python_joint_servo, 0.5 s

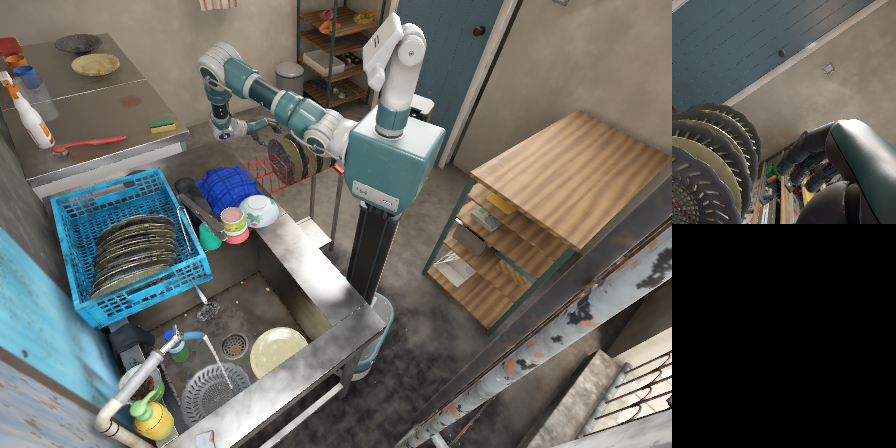R joints -11 108 -95 89 -54 66 -45, -185 -544 395, -42 41 -81, -86 11 50, 52, tips 15 13 124, 21 81 125, 4 81 125, -13 81 121, -28 83 109. Torso joints 733. Base. Camera 771 194 1251, -61 -26 -75, -48 87 9
arm.servo_j([-0.189, 1.887, -1.659, 1.553, -0.941, 1.151, -0.788])
arm.gripper.move(0.052)
arm.move_thumb(0.015, 0.013, 0.124)
arm.move_index(0.021, 0.081, 0.125)
arm.move_middle(0.004, 0.081, 0.125)
arm.move_ring(-0.013, 0.081, 0.121)
arm.move_little(-0.028, 0.083, 0.109)
torso.move(0.733)
base.move(0.000, 0.000, 0.000)

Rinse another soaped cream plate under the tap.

arm.servo_j([-0.039, 2.001, -1.711, 1.834, -0.573, 1.130, -0.722])
arm.gripper.move(0.053)
arm.move_index(0.021, 0.080, 0.125)
arm.move_ring(-0.013, 0.080, 0.121)
arm.move_little(-0.027, 0.083, 0.109)
